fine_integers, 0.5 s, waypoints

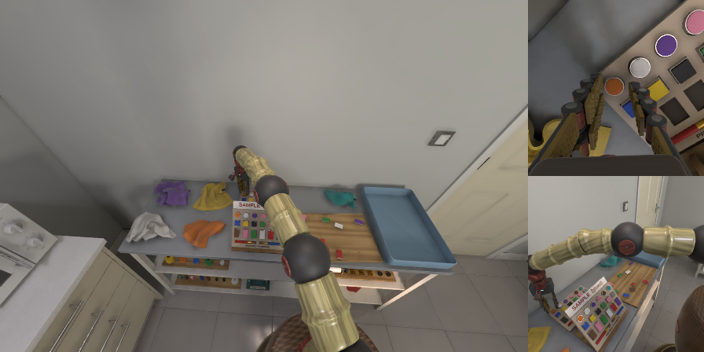R 859 111 856, 0 0 -100, -81 -59 0, 31. Base. Camera 65 176 1742, 70 -16 -70, -22 -98 0
85900,11110,85641,27994,-14188,21,3142,0,0,0

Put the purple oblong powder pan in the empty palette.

75787,-6547,87556,28655,-12816,-27,3140,1,4,1
